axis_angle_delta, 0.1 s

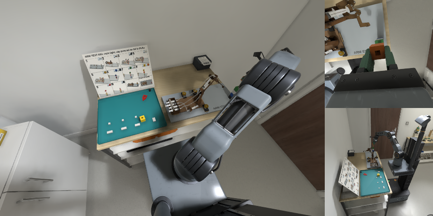R 365 -494 206, 37 0 -93, -1 -100 0, 29. Base. Camera 8 145 682, 54 -17 -82, -30 -95 0

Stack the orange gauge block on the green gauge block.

position: 0.0 0.1 -0.6; gripper: 0.0
